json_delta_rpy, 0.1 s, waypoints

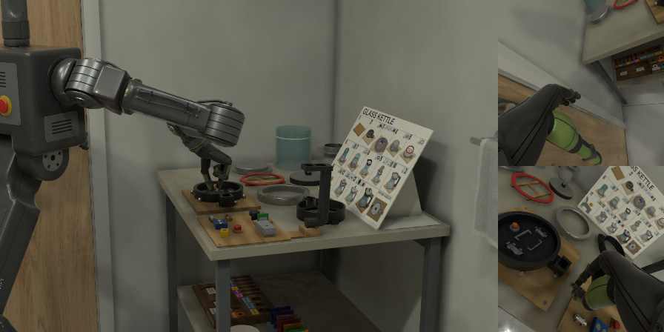R 437 -290 78, 0 2 -100, 82 -57 -1, 0, tips 15 35 124, 17 54 125, 6 45 63, -10 43 56, -22 42 51. L 445 288 118, -1 2 -100, -97 22 2, 96, tips 15 12 123, 21 -106 124, 4 -106 125, -13 -107 122, -28 -104 102. Base. Camera -1169 -1410 623, 82 52 -24, 53 -85 0

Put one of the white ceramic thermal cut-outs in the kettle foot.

{"right": {"position": {"x": -0.1, "y": 0.0, "z": 0.0}, "rotation": {"roll": 0.1, "pitch": 0.0, "yaw": 0.0}, "thumb": {"thumb_x": 2.2, "thumb_y": 12.1, "thumb_z": -4.0}, "index": {"index_x": 1.0, "index_y": -10.9, "index_z": -4.0}, "middle": {"middle_x": 0.0, "middle_y": -0.3, "middle_z": 0.3}, "ring": {"ring_x": -0.4, "ring_y": -0.5, "ring_z": -0.3}, "little": {"little_x": 0.7, "little_y": -0.8, "little_z": 0.4}}, "left": {"position": {"x": -0.3, "y": -0.9, "z": 0.4}, "rotation": {"roll": 0.1, "pitch": 0.0, "yaw": 0.0}, "thumb": {"thumb_x": 0.0, "thumb_y": -0.1, "thumb_z": 0.0}, "middle": {"middle_x": 0.0, "middle_y": 0.1, "middle_z": 0.0}, "ring": {"ring_x": 0.0, "ring_y": -0.1, "ring_z": 0.0}}, "base": {"forward": -1.5, "left": 4.0, "turn_left": 1.2}}
